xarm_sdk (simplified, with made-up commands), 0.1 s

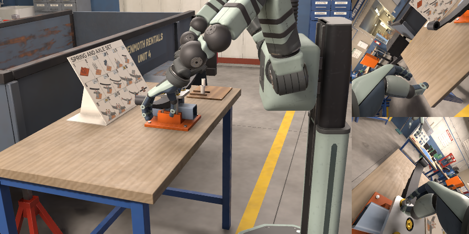R 436 -62 940, 1 3 -100, 54 84 3, 5, tips 13 27 104, 13 53 105, 5 37 55, -8 34 49. L 433 380 998, 0 0 -100, -97 25 0, 40, tips 37 -22 103, 17 -75 105, 6 -75 107, -11 -74 102. Base. Camera 278 1467 1388, 10 -94 -34, -99 -10 -3
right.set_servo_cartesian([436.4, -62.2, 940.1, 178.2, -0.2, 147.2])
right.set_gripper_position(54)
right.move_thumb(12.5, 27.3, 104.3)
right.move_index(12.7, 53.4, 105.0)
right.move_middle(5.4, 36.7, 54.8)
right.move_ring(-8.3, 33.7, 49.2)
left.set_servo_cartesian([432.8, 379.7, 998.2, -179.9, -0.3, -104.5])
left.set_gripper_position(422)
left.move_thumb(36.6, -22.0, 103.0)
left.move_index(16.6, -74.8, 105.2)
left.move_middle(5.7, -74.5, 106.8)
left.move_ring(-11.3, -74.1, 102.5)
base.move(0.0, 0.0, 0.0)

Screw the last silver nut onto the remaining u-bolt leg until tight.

right.set_servo_cartesian([437.4, -61.7, 940.5, 177.8, -0.1, 130.7])
right.set_gripper_position(0)
right.move_thumb(15.5, 44.5, 98.1)
right.move_index(15.2, 36.3, 99.0)
right.move_middle(5.3, 36.7, 53.8)
right.move_ring(-8.3, 34.5, 48.3)
left.set_servo_cartesian([432.8, 380.5, 998.0, -179.9, -0.2, -104.5])
left.set_gripper_position(421)
left.move_thumb(36.7, -21.9, 102.9)
left.move_index(16.2, -74.0, 105.1)
left.move_middle(6.0, -73.6, 106.6)
left.move_ring(-11.2, -74.7, 102.5)
base.move(0.0, -0.1, 0.0)
